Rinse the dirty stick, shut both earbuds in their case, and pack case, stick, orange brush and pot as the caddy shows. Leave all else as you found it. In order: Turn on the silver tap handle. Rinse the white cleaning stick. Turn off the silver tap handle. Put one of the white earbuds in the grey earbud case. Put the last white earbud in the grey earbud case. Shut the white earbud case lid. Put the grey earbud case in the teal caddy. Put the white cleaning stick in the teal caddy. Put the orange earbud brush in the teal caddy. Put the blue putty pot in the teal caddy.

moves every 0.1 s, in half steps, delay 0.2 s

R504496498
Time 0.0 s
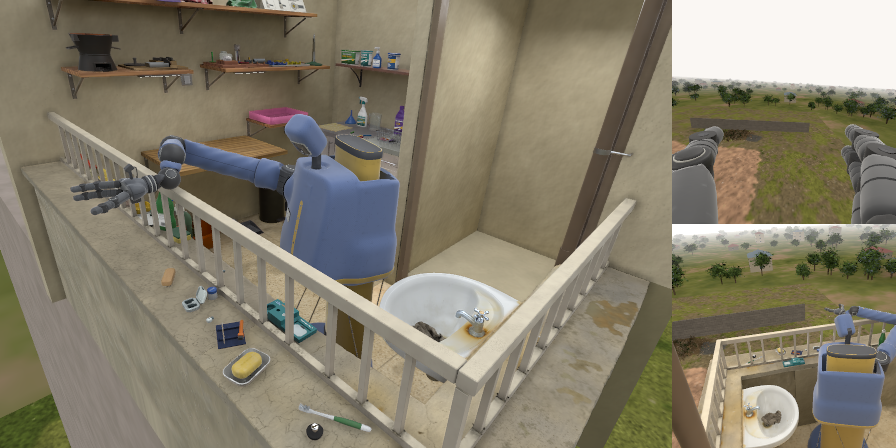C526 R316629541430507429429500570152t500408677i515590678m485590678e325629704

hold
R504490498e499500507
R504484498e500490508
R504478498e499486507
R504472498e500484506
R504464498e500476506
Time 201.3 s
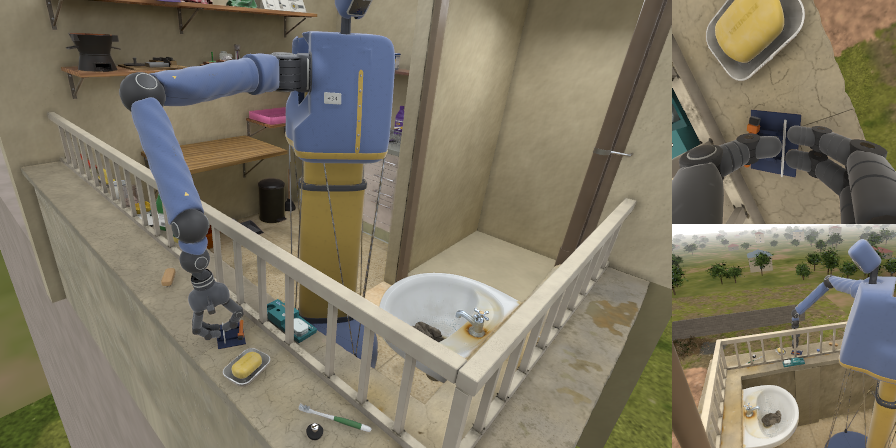C526 R428706488519598506407520469005t500485659i515513660m485513660e369545552

hold
hold
R503504506
R504512507
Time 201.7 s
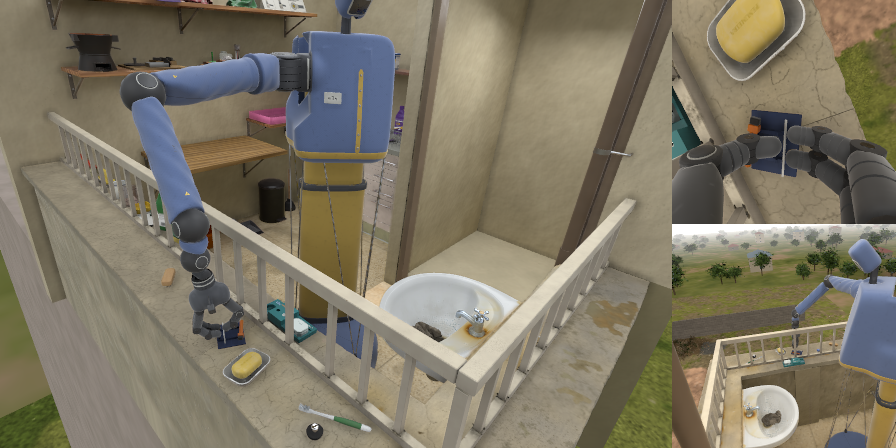C526 R428706488519598506407519469005t500485659i515513660m485513660e370545552

R504520507
R506522505500498500500
R504522504
R503518503
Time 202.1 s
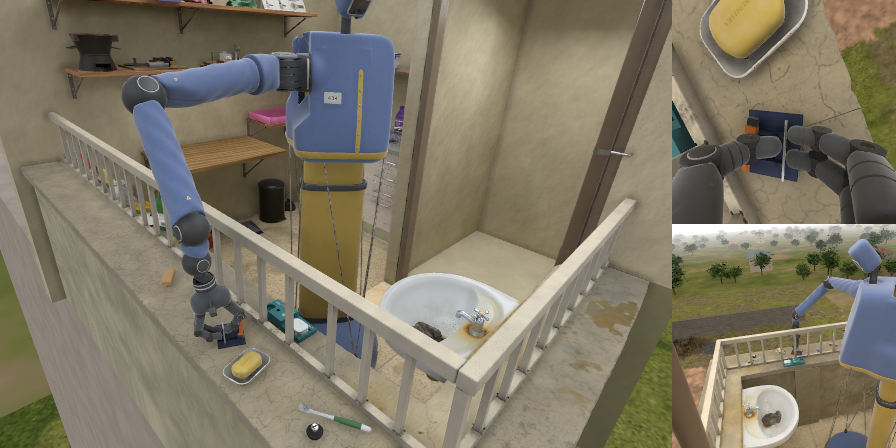C526 R428710489519598506407520469005t500485659i515513660m485513660e371548551

R501514501
R501508501
hold
Rt500499502
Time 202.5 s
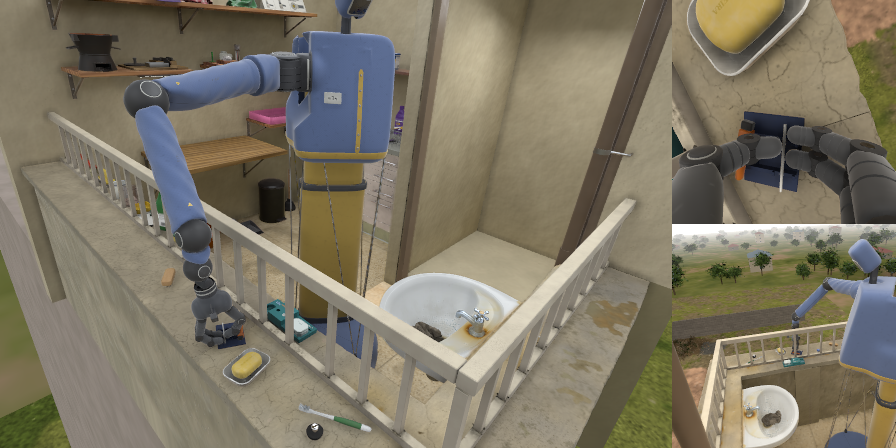C526 R429713489519598506407520468004t500486657i515513660m485513660e372550550

hold
Rt500499503
hold
Rt500498504
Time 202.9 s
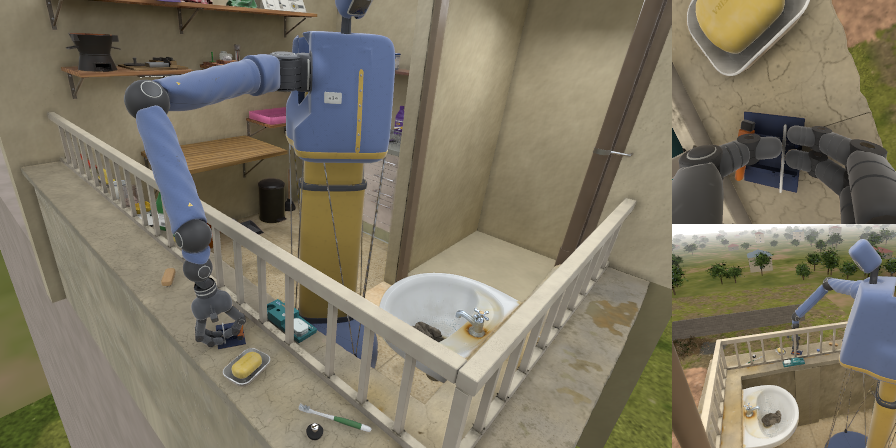C526 R429713489519598506407520468004t500486657i515513660m485513660e372550550

hold
hold
R500500503t500498504
R499498501
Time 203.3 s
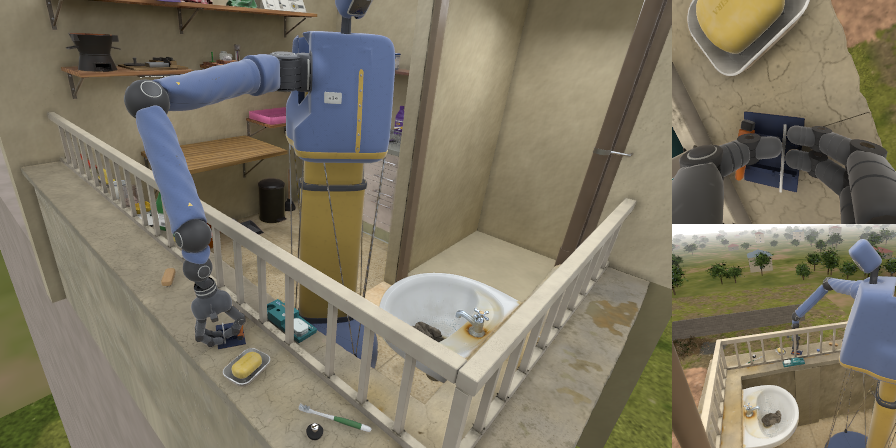C526 R429713488519598506407520468004t500486658i515513660m485513660e372550550

R497500503t500498504
R496500502t500498503
R496502502
R496504502
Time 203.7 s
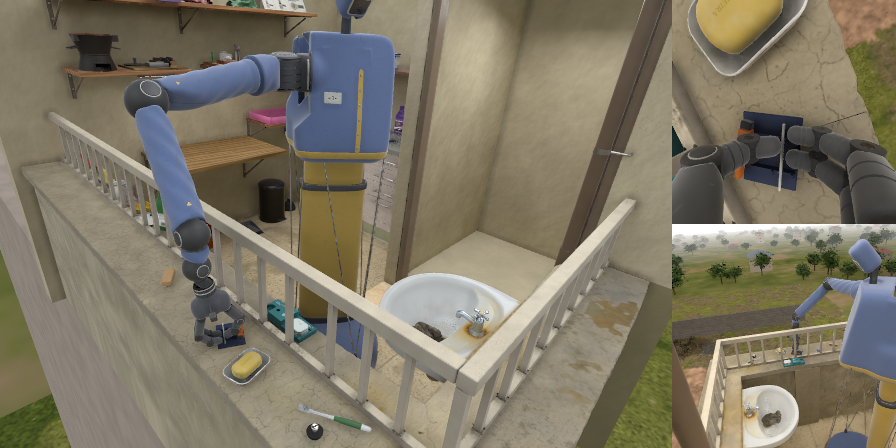C526 R428713488519598506407520468006t500485660i515513660m485513660e372550551

R496504502t500499501
R496506502t500505500i500496500m500496500
R496506502t500506499i500495500m500495500
Rt500506499i500495500m500495500
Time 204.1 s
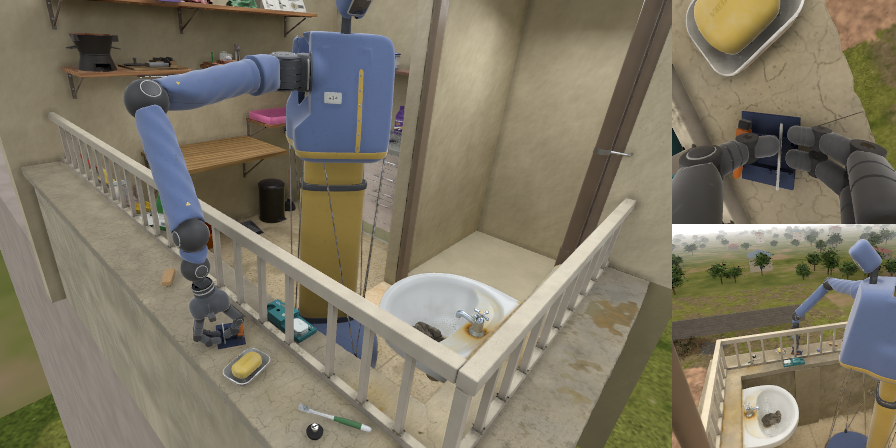C526 R427713488519598506407520468006t500484660i515513660m485513660e371550551

Rt500501500i500499500m500499500
Rt500501499i500499499m500499499
hold
hold
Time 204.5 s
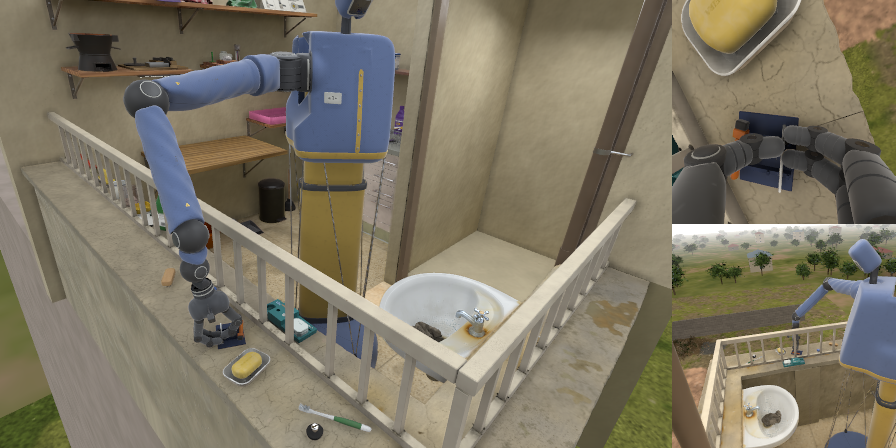C526 R427713488519598506407520468000t500489658i515509660m485509660e372550551

hold
hold
R500496503
R500492503
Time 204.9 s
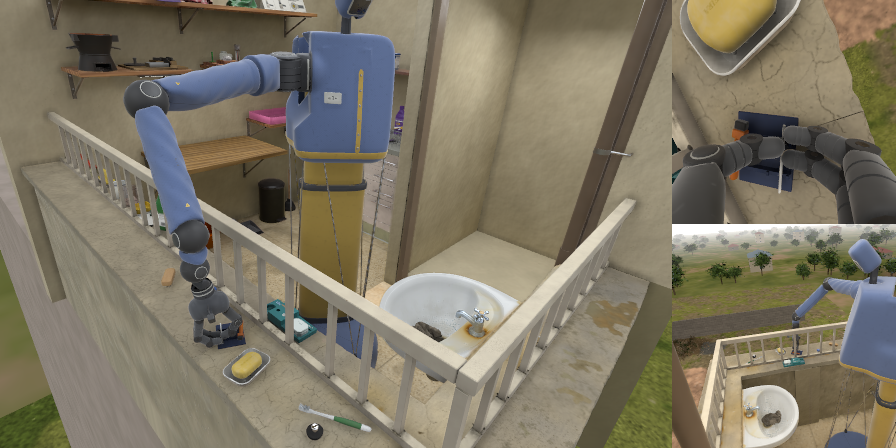C526 R427713488519598506407520468000t500489657i515509660m485508660e372550551

R501484501
R501476501
R503468503
R502464504
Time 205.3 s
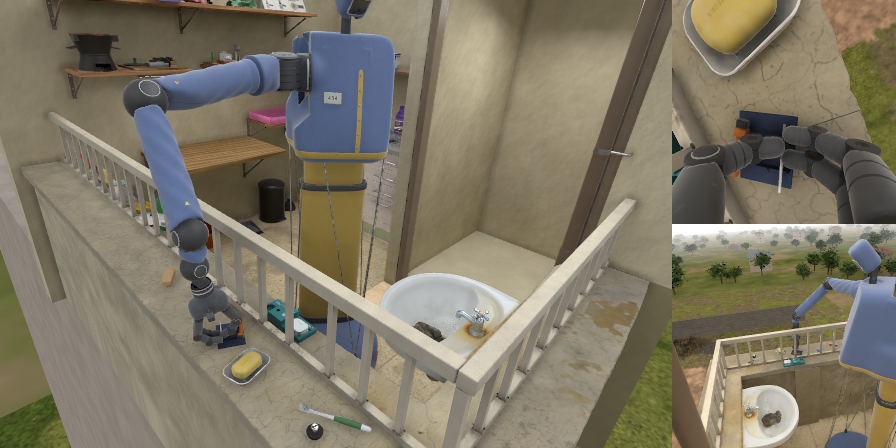C526 R427711488519598506407519469000t500489658i515508659m485508659e371548551

R501466501
R501474501
R503484503
hold
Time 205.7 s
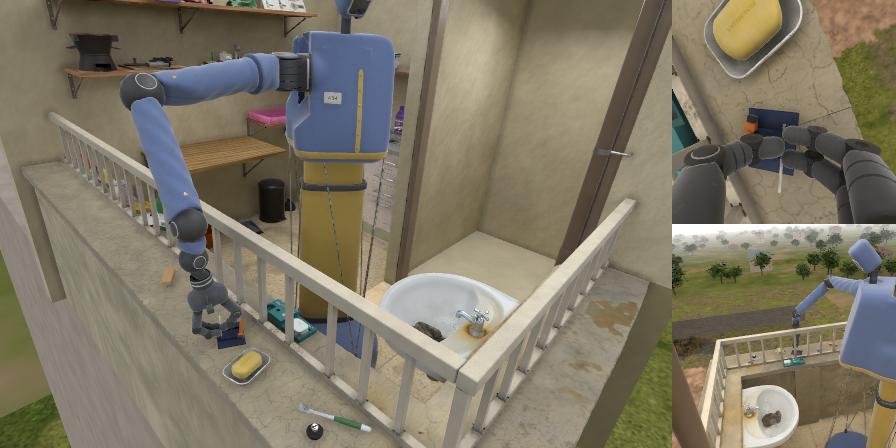C526 R427704488519598506407519469000t500489658i515508659m485508659e369545552

hold
hold
hold
hold
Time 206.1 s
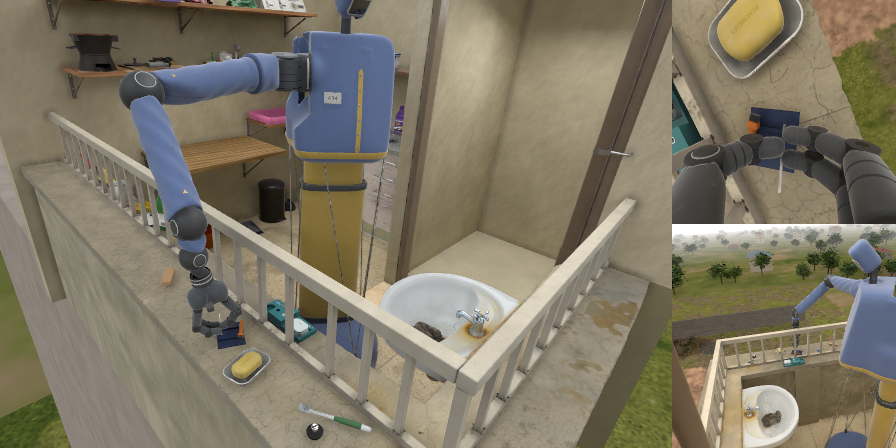C526 R427704488519598506407520469000t500489658i515508659m485508659e368544552

R503496500 B499499501
R504498498
R507498498 B498498500
R507496498 B497498500
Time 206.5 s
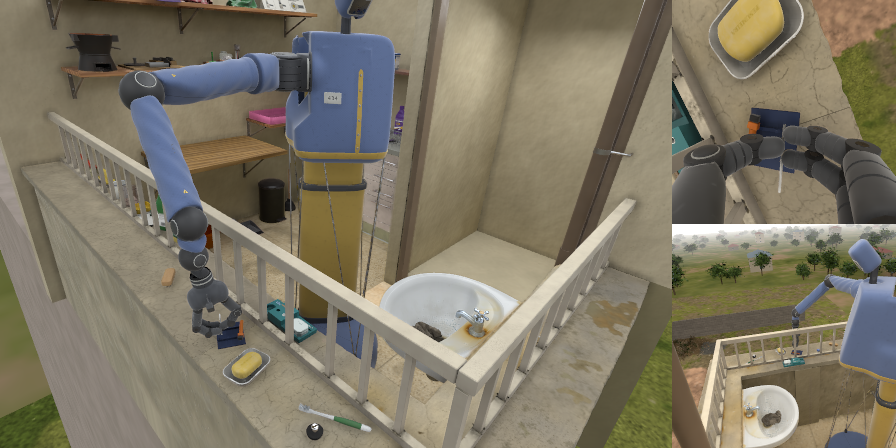C526 R427704488519598506407520468000t500489658i515508659m485508659e369544552

R508496497 B496497500
R510496495 B495497500
R510496493 B495496500
R511496491 B494495500
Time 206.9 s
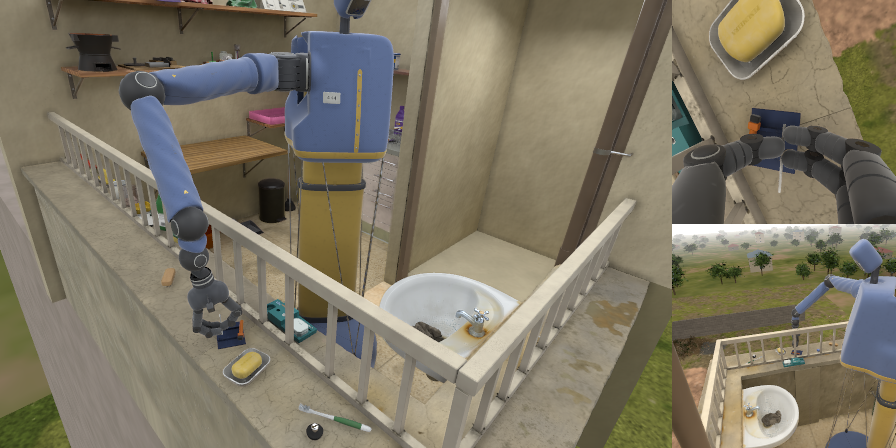C526 R427704488519598506407520468000t500489658i515508659m485508659e369545553

R514498488 B493495500
R515498490 B493494500
R517496488 B493494500
R517496488 B492493500
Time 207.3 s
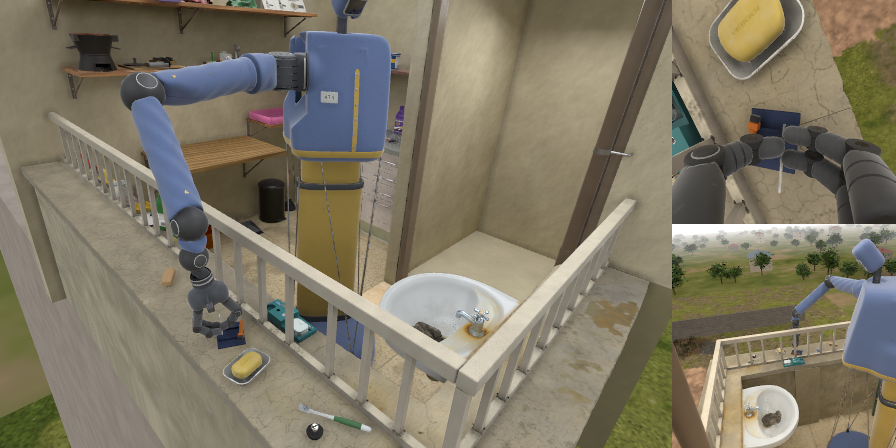C526 R427704488519598506407520468000t500489658i515508659m485508659e369545553

R518498487 B491493500
R518496487 B490492500
R519496485 B489492500
R521496484 B489492500
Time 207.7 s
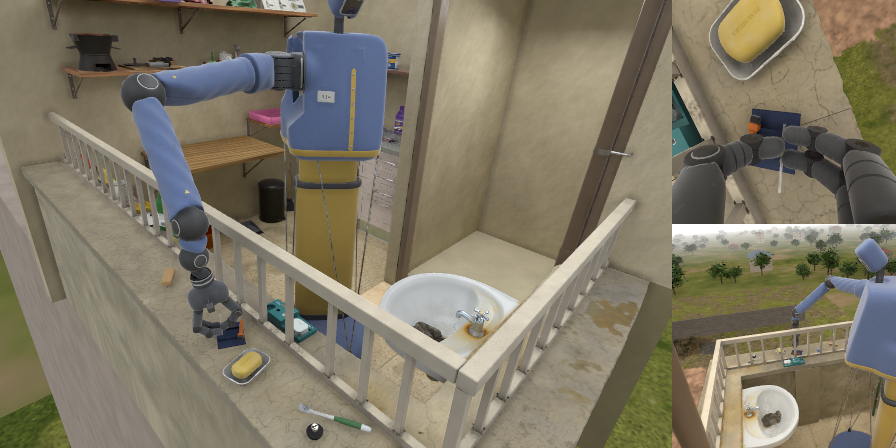C526 R427704488518598506407520468000t500489658i515508659m485508659e369546554

R522496482 B489492499
R523496481 B489491499
R523496481 B488490500
R522496480 B488490500
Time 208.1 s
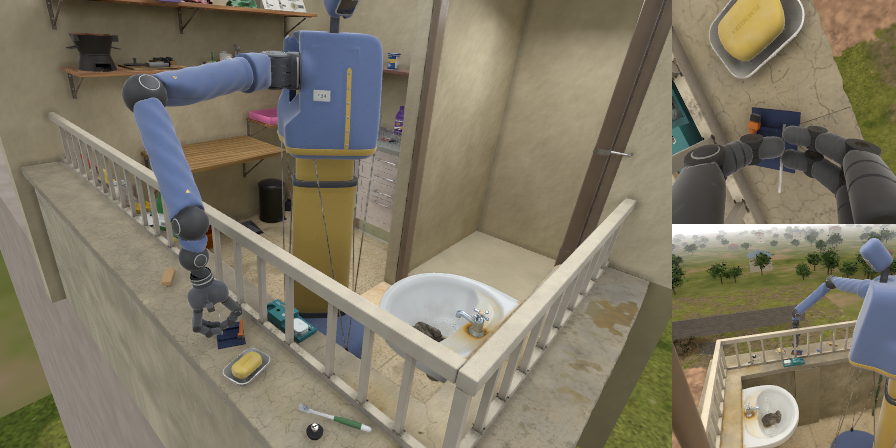C526 R427704488519598506407520468000t500489658i515508659m485508659e369547556

R523496478 B487490500
R526496481 B487490500
R526496481 B487490500
R526498478 B487489500
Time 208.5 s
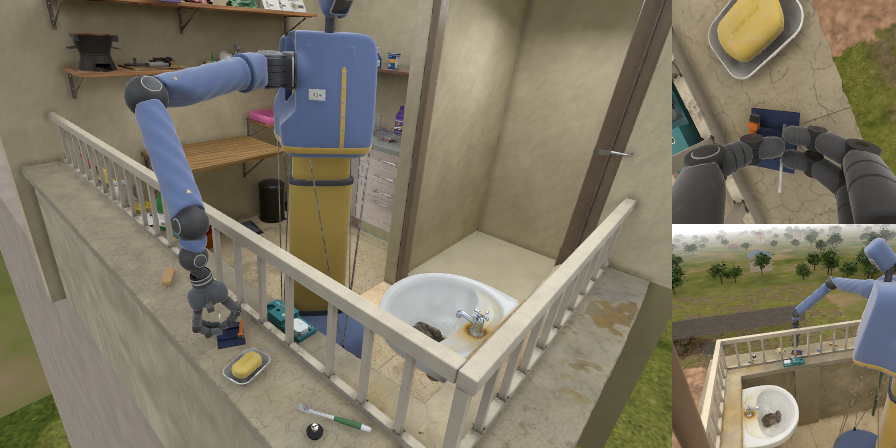C526 R427704488519598506407520469000t500489658i515508659m485508659e370548557

R526498478 B486489500
R523498478 B486489500
R525496479 B487489500
R526496478 B487490500
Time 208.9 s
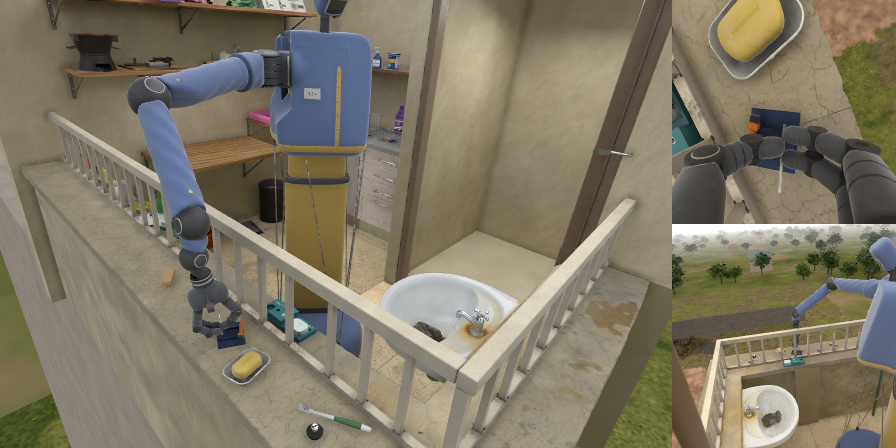C526 R427704488519598506407520469000t500489658i515508659m485508659e370549559

R528498477 B486490500
R526496478 B486489500
R525494479 B487489500
R525496479 B487490500
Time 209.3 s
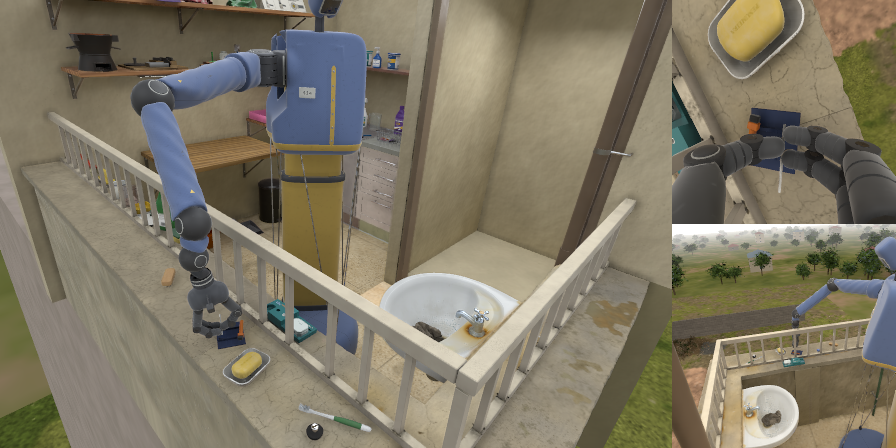C526 R427704488518598506407520469000t500489658i515508659m485508659e372551562

R525498479 B487490500
R528496479 B487489500
R525496479 B487490500
R523496481 B488491500
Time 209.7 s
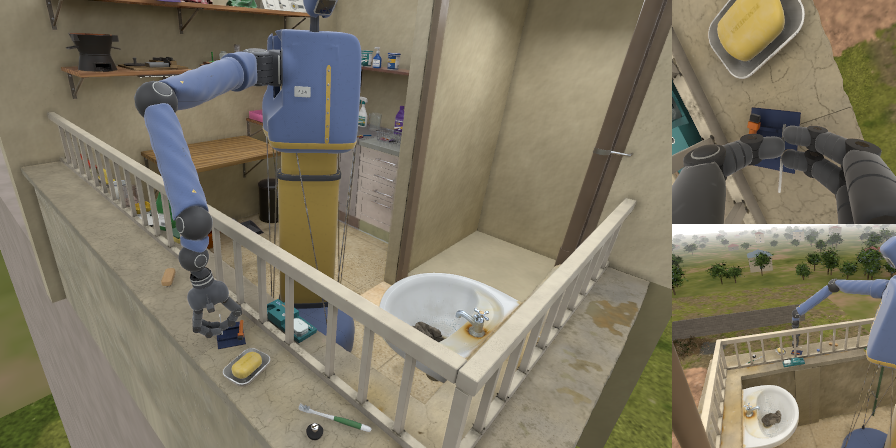C526 R427704488519598506407520468000t500489658i515508659m485508659e373552564

R522496482 B488491500
R522496482 B488490500
R521498484 B489491500
R521496484 B490492500
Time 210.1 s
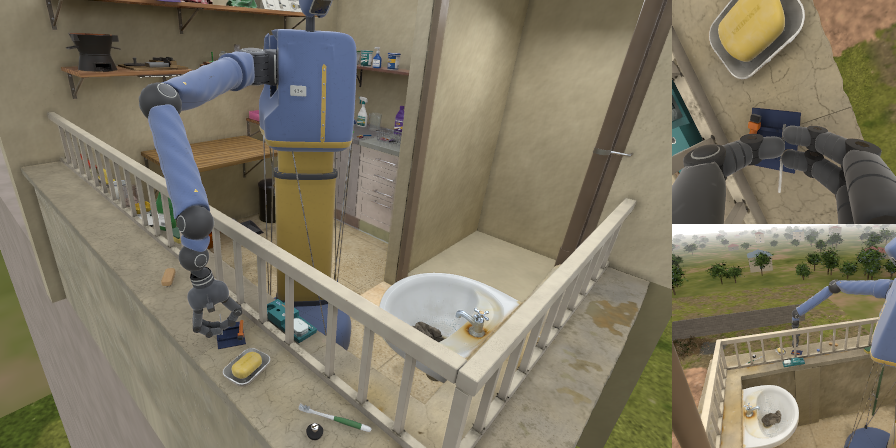C526 R427704488518598506407520468000t500489658i515508659m485508659e375554567

R519496482 B490492500
R522496485 B490492500
R517496488 B491493500
R517496488 B491493500
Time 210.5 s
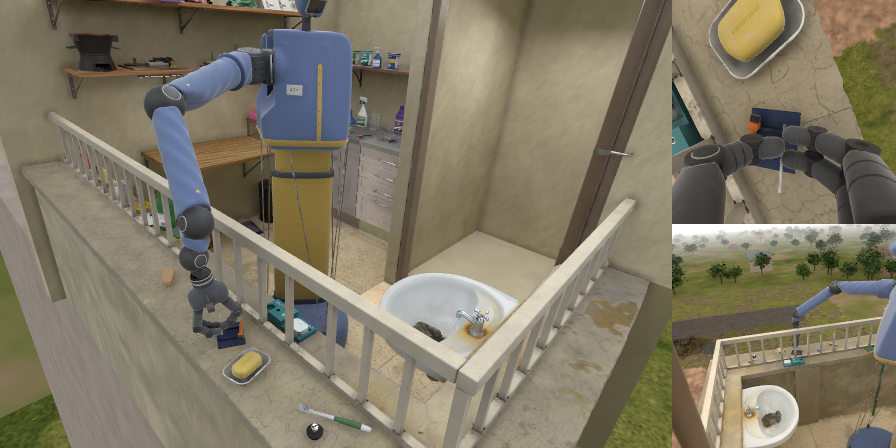C526 R427704488519598506407520468000t500489658i515508659m485508659e377556569

R517496488 B492493500
R514496491 B493494500
R512496490 B493495500
R513498493 B494496500
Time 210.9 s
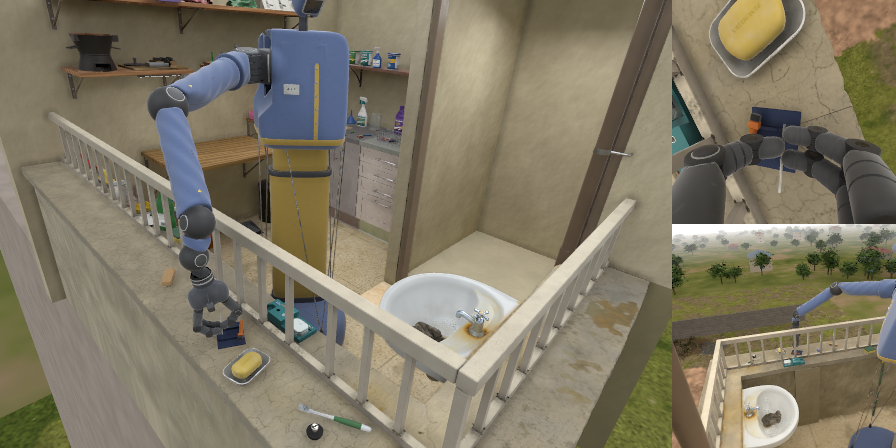C526 R427704488519598506407519469000t500489658i515508659m485508659e378557571

R511498494 B495496500
R508496494 B495496500
R508498497 B496497500
R507496498 B497498500
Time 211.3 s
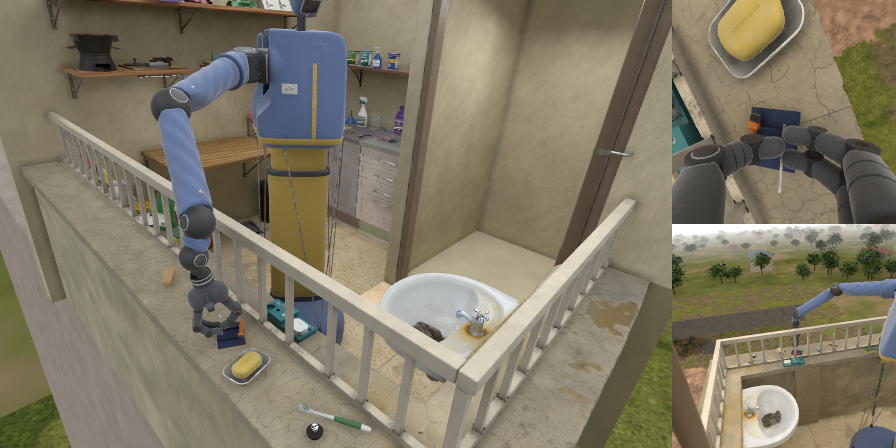C526 R427704488519598506407520468000t500489658i515508659m485508659e380558573

B498498500
R506496500
B499499500
hold
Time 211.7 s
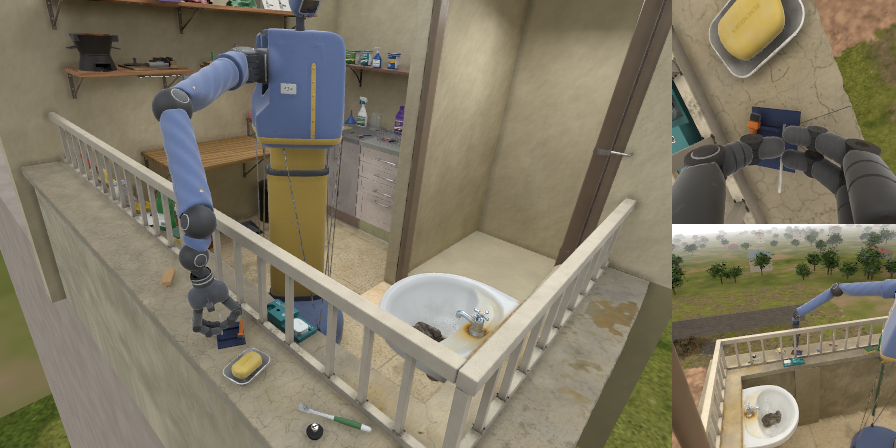C526 R427704488519598506407519468000t500489658i515508659m485508659e381558573

hold
R500496503
hold
hold
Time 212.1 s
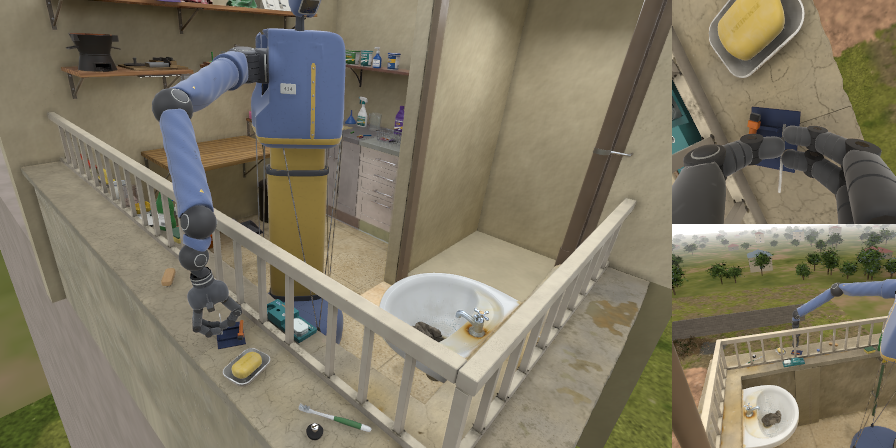C526 R427704488519598506407519468000t500489658i515508659m485508659e380558574

hold
R500472503494502500500
R501446501489504498500
R501418501484506496500
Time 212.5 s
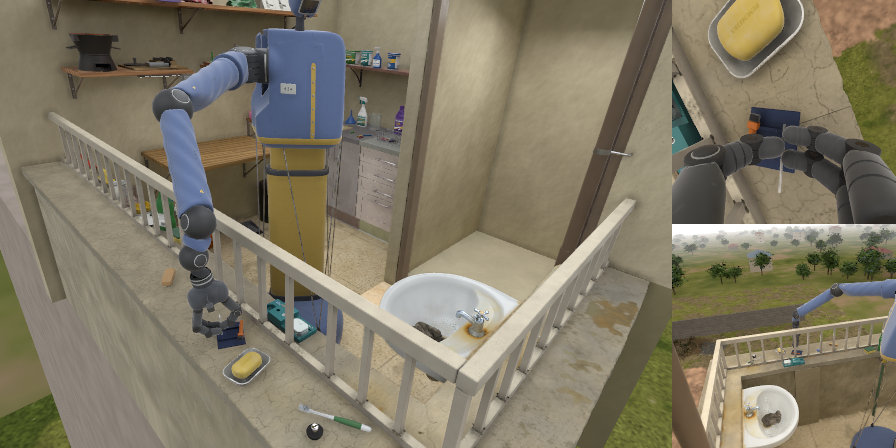C526 R427703488518598505407519469000t500489658i515508659m485508659e378557574

R502402504481506496500
R506390503479508496500
R509390503479508496500
R511390502479506496500
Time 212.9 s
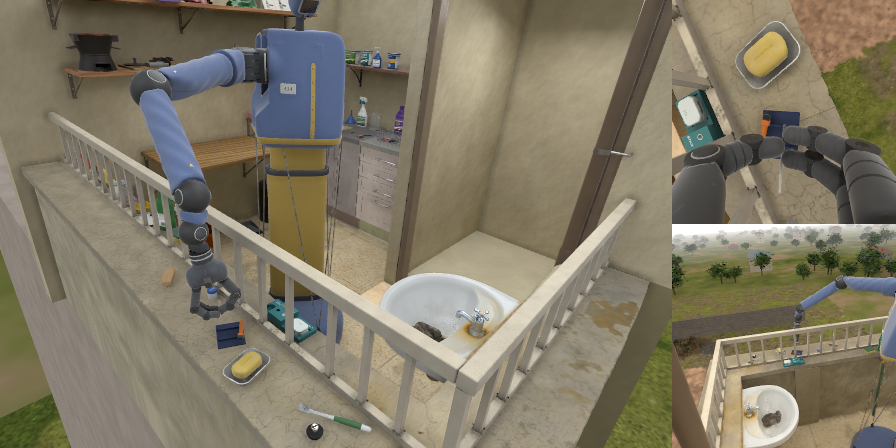C526 R427683488520597490406517471000t500489658i515508659m485508659e360542578

R511392502477506498500
R516392504477506498500
R519390507479506496500
R520392508480506498500
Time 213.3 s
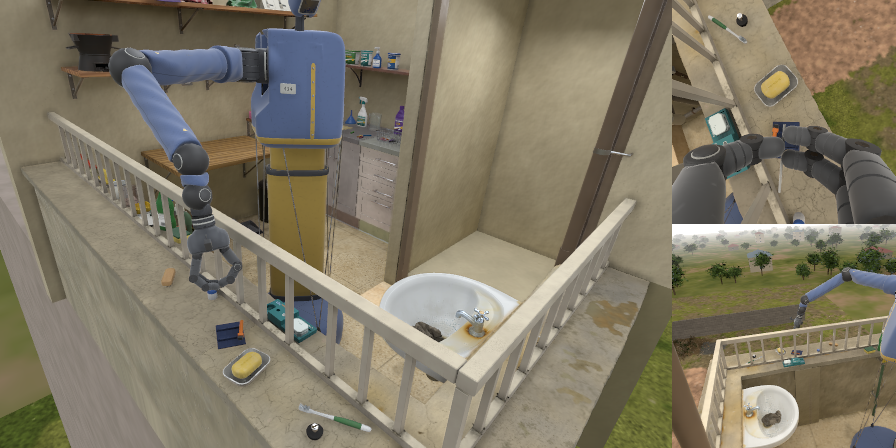C526 R430660487521594472405513473000t500489658i515508659m485508659e346529584

R526394508479506499500
R533396512476506499500e482454516
R540402516476504499500e488458513
R549406521476504499500
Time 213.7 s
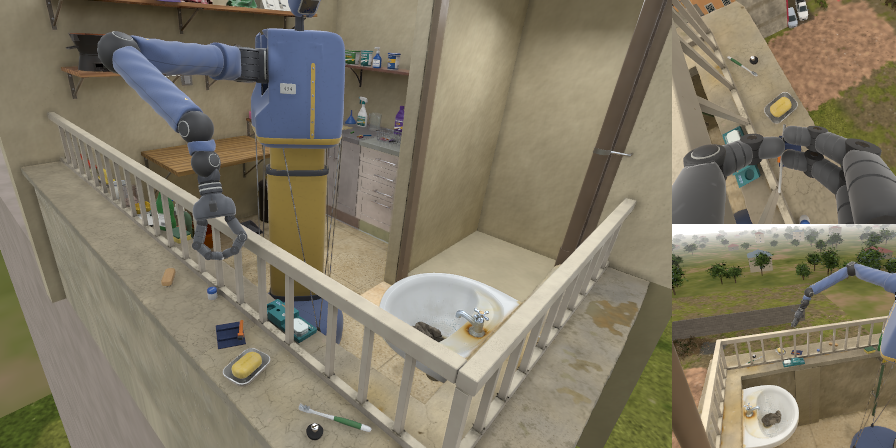C526 R435637488521587456404510475000t500489658i515508659m485508659e339518589

R557416527477506498500
R569434537476508496500
R578456546473510497500
R585484555473512497500e543508475
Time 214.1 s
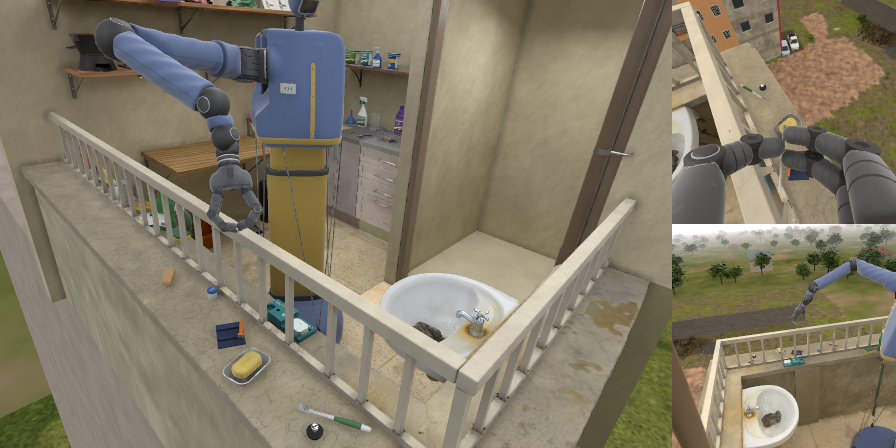C526 R446619493519578440403508478000t500489658i515508659m485508659e339511590

R590508559473512497500e561520464
R585534561473514497500e578538455
R574552559472516498500e593552450
R560572551470518500500
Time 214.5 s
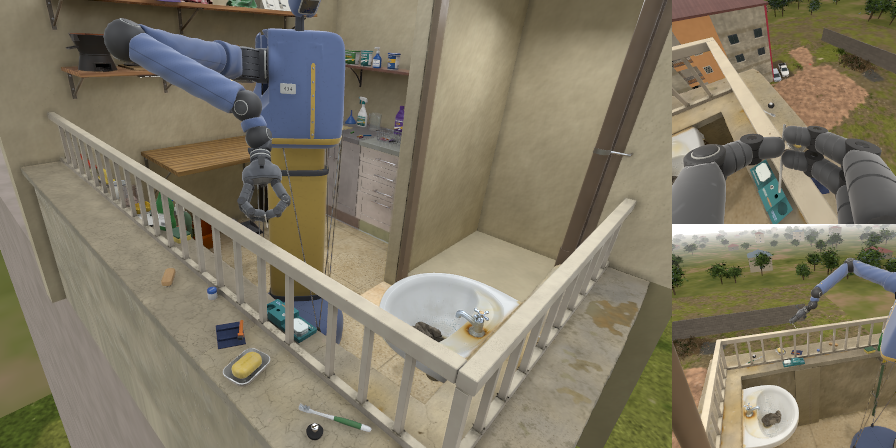C526 R464620505515563424401507486000t500489658i515508659m485508659e352514583

R548586542469518501500
R531586529473516502500
R516582521475514504500e576612478
R506582511475514504500e563618491
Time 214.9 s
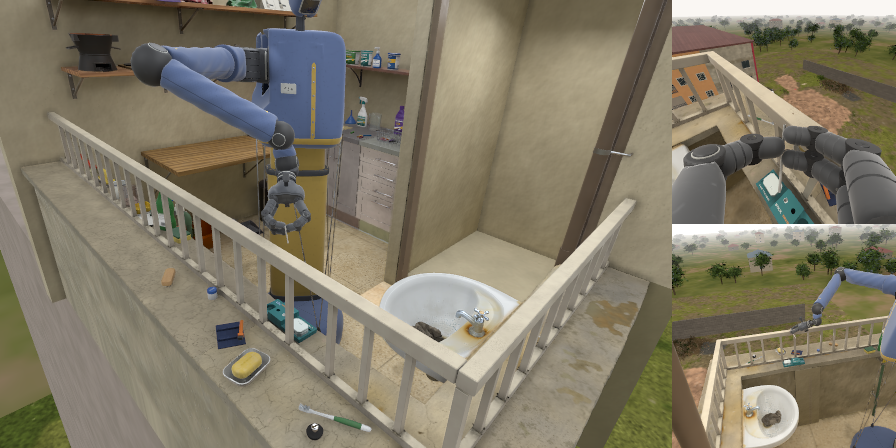C526 R474636512505546411400505497000t500489658i515508659m485508659e372534574

R502594507472516504500e557638498
R494608503469516507500e565636506
R492612500469514507500e580614509
R491612497471514508500e582600512
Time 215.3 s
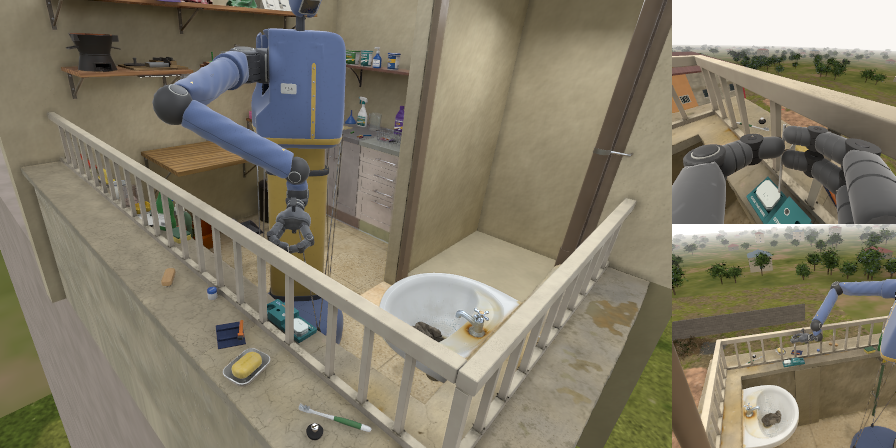C526 R474659513493525403400502507000t500489658i515508659m485508659e384563574

R491608495471512508500e585590517
R490602496473510508500
R491582497479508505500
R493556499486506503500
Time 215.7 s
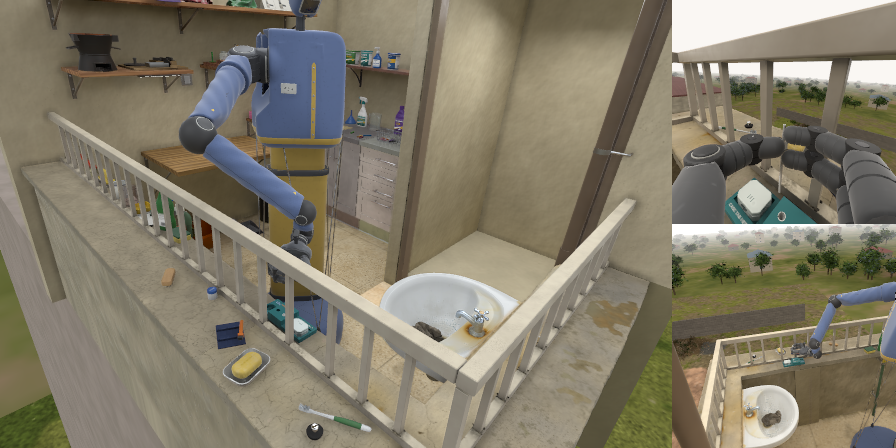C526 R472678512486507401401499514000t500489658i515508659m485508659e401584577

R496526499
R499506501
hold
hold
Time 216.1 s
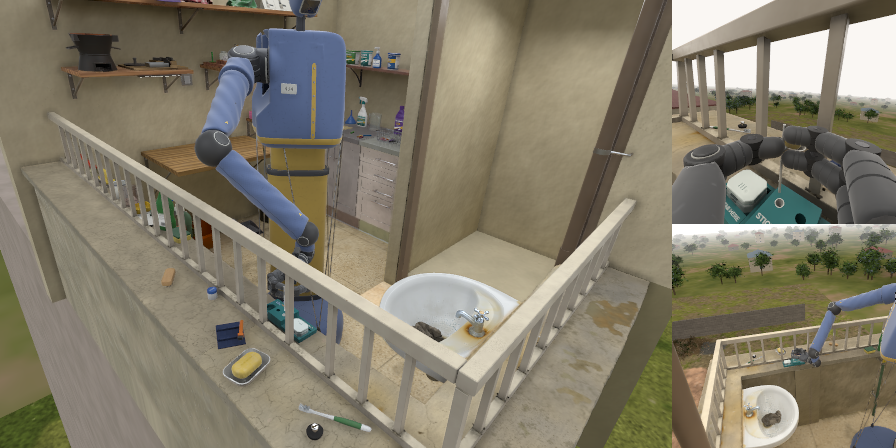C526 R471686511483500401401499517000t500489658i515508659m485508659e407590580

hold
hold
hold
hold
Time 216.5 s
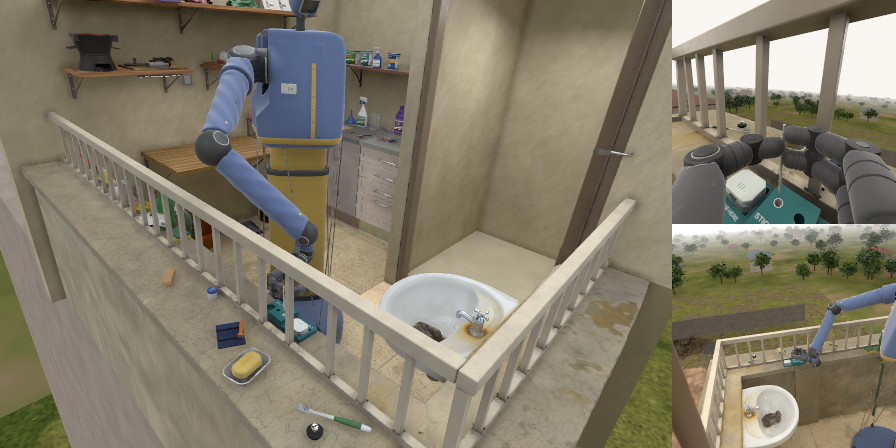C526 R471686511483500401401499517000t500489658i515508659m485508659e407590580

R500498503
hold
hold
R502500504
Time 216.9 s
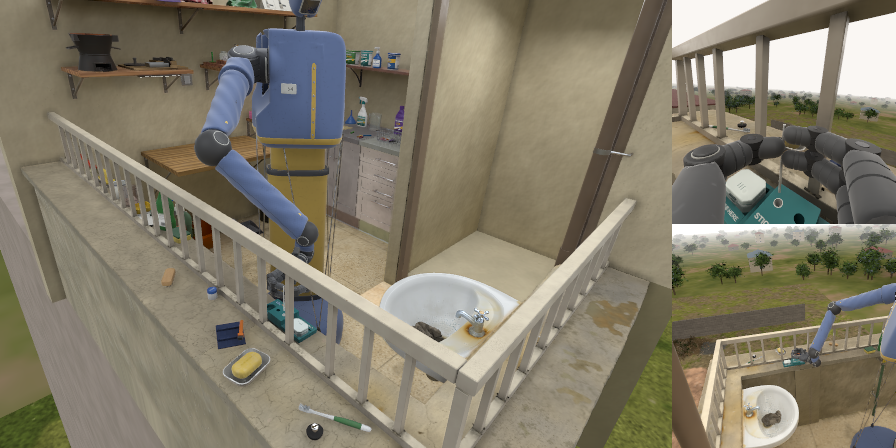C526 R471686511483500401401499517000t500489658i515508659m485508659e407590580

R503506506
R503510506
R503512506
R502510504
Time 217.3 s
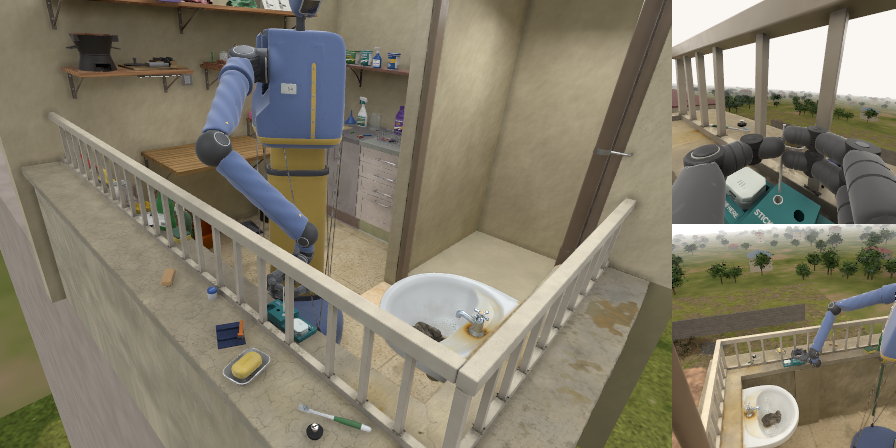C526 R471688512483500401401499517000t500489658i515508659m485508659e408591580

R503510503
R503510503
R503510503
R502510504
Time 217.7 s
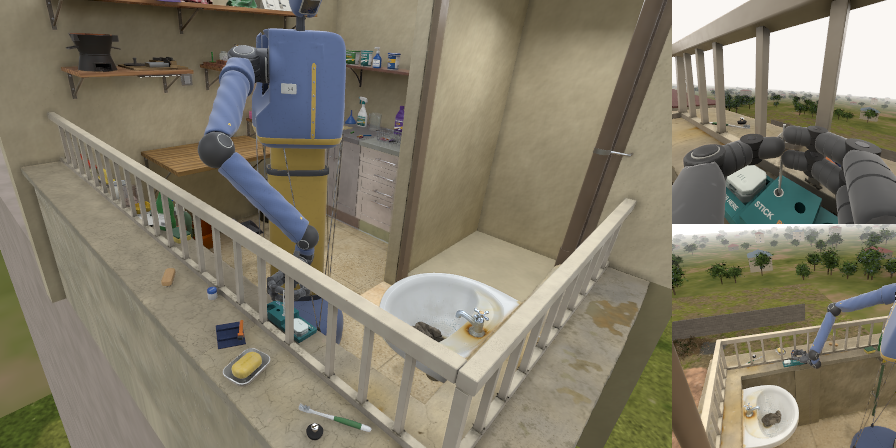C526 R471690512483500401401499517000t500489658i515508659m485508659e410593581

R502512504
R500512503
R501510501
R501508501
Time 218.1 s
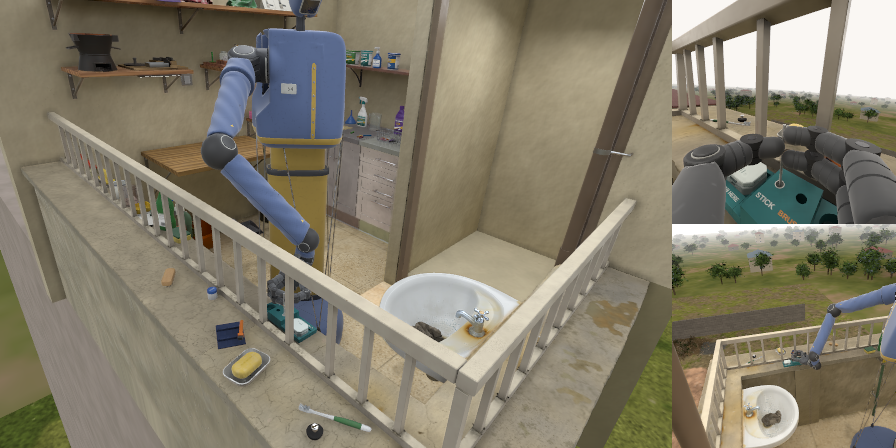C526 R471693512483500401401499517000t500489658i515508659m485508659e412594581

R502506504
R502502504
hold
hold
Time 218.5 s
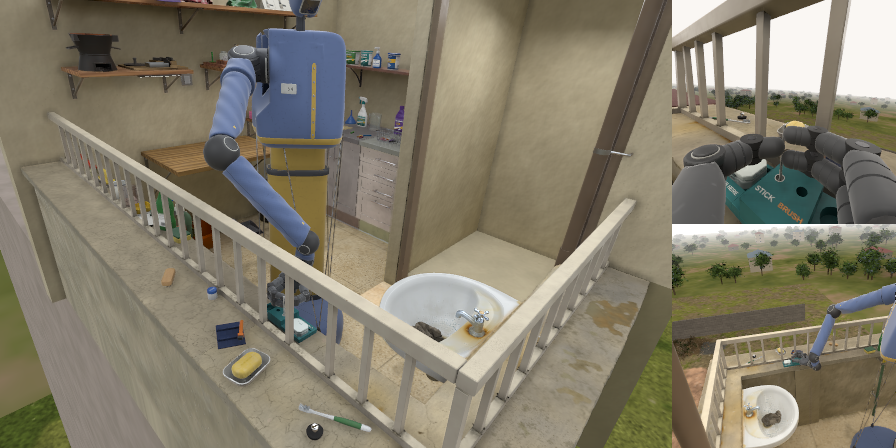C526 R471695512483500401401499517000t500489658i515508659m485508659e413595582

hold
hold
R501498501
R501500501
